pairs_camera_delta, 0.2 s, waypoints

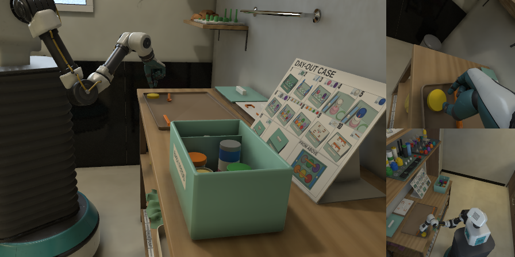R -180 -199 1536, 3 95 31, 40 -29 87, 9, tips 15 29 124, 15 64 125, 7 43 74, -10 41 66, -21 39 60. Base. Camera 1186, 4 -94 -34

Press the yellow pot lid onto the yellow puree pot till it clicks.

position x=-1 y=+17 z=+8 grip=-1 thumb thumb_x=+0 thumb_y=+1 thumb_z=+0 index index_x=+0 index_y=+1 index_z=+0 middle middle_x=+0 middle_y=+0 middle_z=+0 ring ring_x=+0 ring_y=+0 ring_z=+0 little little_x=+0 little_y=+0 little_z=+0 | base forward=+0 left=+0 turn_left=+0.0
